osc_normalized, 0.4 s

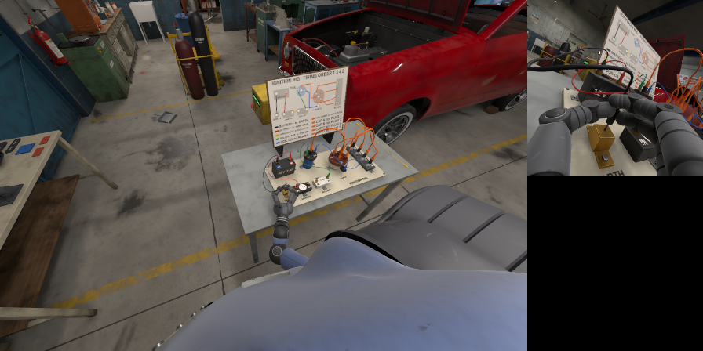R 577 -388 902, 83 -55 13, -55 -73 41, 0, tips 0 -11 159, 15 0 157, -15 12 161. Base. Camera 120 -38 1723, 56 -26 -79, -43 -90 0

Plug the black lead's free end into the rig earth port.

[-0.006, 0.006, -0.032, 0.000, 0.000, 0.000, 1.00, 0.000, 0.000, 0.000, 0.000, 0.000, 0.000, 0.000, 0.000, 0.000, 0.000, 0.000, 0.000]
